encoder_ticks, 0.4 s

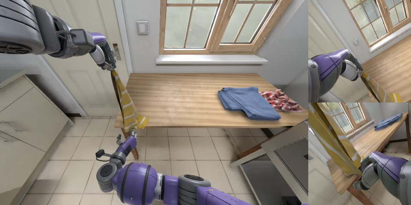R joints 41 -9 -83 75 -49 -91 166, 416 162 838, 77 44 -47, 50 -87 0, 40, tips 15 19 124, 21 74 126, 4 74 126, -13 74 122. L joints 151 60 -109 138 60 -69 84, 457 141 1208, 33 -10 -94, -94 5 -34, 0, tips 15 -47 122, 20 -59 126, 4 -49 122, -12 -51 121. Torso joints 476. Base. Head 0 46. Camera 144 0 1367, 70 0 -72, 0 -100 0
2509,1950,1104,2905,1493,1015,3940,40,15,19,124,21,74,126,4,74,126,-13,74,122,3766,2734,810,3619,2734,1265,3007,0,15,-47,122,20,-59,126,4,-49,122,-12,-51,121,476,0,0,2048,2049,2569

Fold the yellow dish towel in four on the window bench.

2515,1935,1111,2866,1498,1036,3951,40,15,20,124,21,74,126,4,74,125,-13,74,122,3765,2734,809,3619,2734,1265,3007,0,18,-67,111,20,-40,118,4,-48,121,-12,-50,121,477,0,0,2048,2048,2569
